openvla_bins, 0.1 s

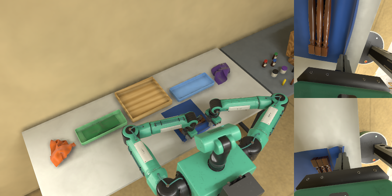R 434 184 1841, 3 65 76, 50 65 -57, 2. L 268 261 1784, 2 64 77, 52 65 -56, 2. Base. Camera 1566, -2 -64 -77

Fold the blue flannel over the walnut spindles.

126 123 126 128 128 128 0 126 123 126 128 128 128 0 128 128 128
